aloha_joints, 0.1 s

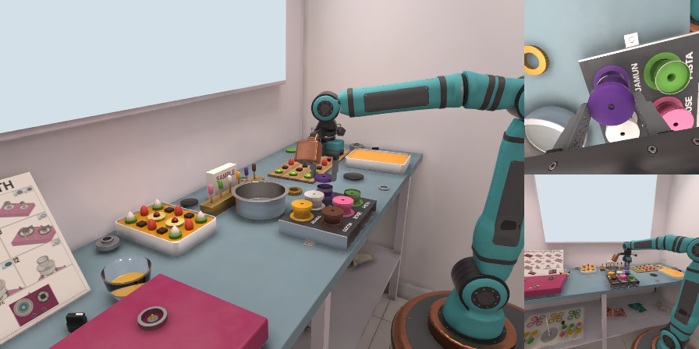R joints -33 -9 106 0 82 -72, 484 279 120, 0 0 -100, -97 -26 0, 60. Base. Camera -202 1181 524, 69 -64 -33, -68 -73 -2
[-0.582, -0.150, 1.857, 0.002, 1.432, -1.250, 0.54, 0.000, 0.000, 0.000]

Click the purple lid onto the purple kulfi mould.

[-0.573, -0.156, 1.881, -0.002, 1.418, -1.258, 0.45, 0.000, 0.000, 0.000]
